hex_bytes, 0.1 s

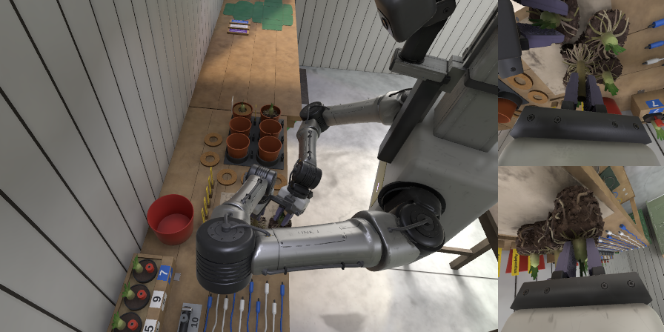R 159 857 501, -38 80 -46, 77 0 -64, 20. L 72 811 494, 1 100 0, -56 1 -83, 13. Base. Camera 956, 4 76 65, 100 -6 0

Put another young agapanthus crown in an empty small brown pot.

7FC8087FA800800800CFD800800800800800800FFF800800800
